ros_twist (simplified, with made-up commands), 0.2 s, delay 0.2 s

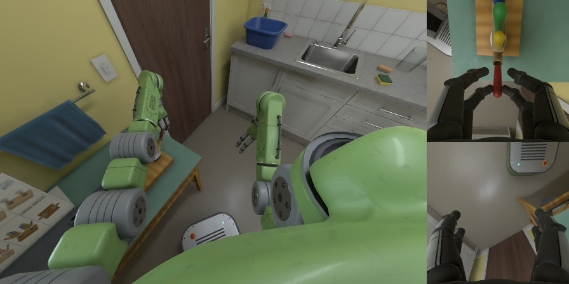R 381 -343 218, 0 0 -100, 0 100 0, 126, tips 18 -74 147, 18 74 147, -18 74 147, -18 -74 147. L 642 69 212, -12 17 -98, 82 57 0, 32, tips 19 24 147, 18 -24 147, -18 -15 147, -18 14 147. Base. Camera 100 -26 810, 51 -19 -84, -36 -93 0

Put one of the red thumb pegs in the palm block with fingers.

right_twist: {linear: {x: 0.000, y: 0.000, z: 0.000}, angular: {x: 0.00, y: 0.00, z: 0.00}}
right_gripper: {position: 0.126}
right_thumb: {thumb_x: 0.000, thumb_y: 0.000, thumb_z: 0.000}
right_index: {index_x: 0.000, index_y: 0.000, index_z: 0.000}
right_middle: {middle_x: 0.000, middle_y: 0.000, middle_z: 0.000}
right_ring: {ring_x: 0.000, ring_y: 0.000, ring_z: 0.000}
left_twist: {linear: {x: -0.014, y: 0.007, z: -0.007}, angular: {x: 0.00, y: 0.00, z: 0.00}}
left_gripper: {position: 0.032}
left_thumb: {thumb_x: 0.000, thumb_y: 0.000, thumb_z: 0.000}
left_index: {index_x: 0.000, index_y: 0.000, index_z: 0.000}
left_middle: {middle_x: 0.000, middle_y: 0.000, middle_z: 0.000}
left_ring: {ring_x: 0.000, ring_y: 0.000, ring_z: 0.000}
cmd_vel: {linear: {x: 0.000, y: 0.000}, angular: {z: 0.00}}
